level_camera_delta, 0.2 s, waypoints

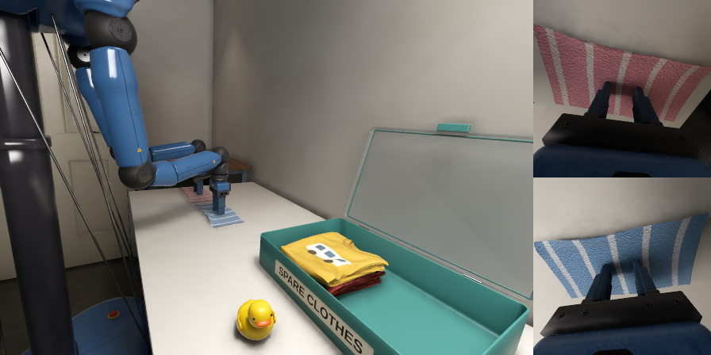R -176 370 976, 0 100 0, -53 0 85, 40. L -326 370 1224, 0 100 0, -53 0 85, 40. Base. Camera 1169, 1 22 97, 100 -6 0

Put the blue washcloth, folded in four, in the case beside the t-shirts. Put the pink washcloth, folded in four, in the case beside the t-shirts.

R500505500 L500504500 B500499500
